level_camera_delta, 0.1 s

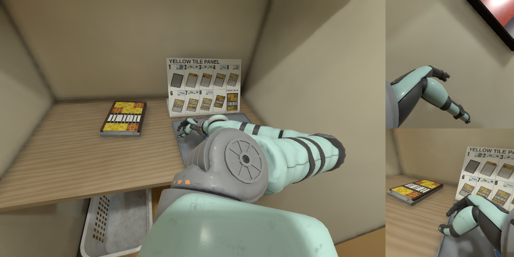R -11 488 508, -64 77 -5, -17 -8 98, 13, tips 13 21 104, 13 57 105, 5 36 63. L -360 411 -300, -64 -17 75, 70 25 66, 81, tips 13 10 103, 18 -89 104, 3 -89 105. Base. Head -78 41. Camera 1401, 6 67 74, 100 -10 0

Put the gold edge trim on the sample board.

R548502488498498499501t500500500i500501500m500499500 L500500500500500500500 B500500500 E500500
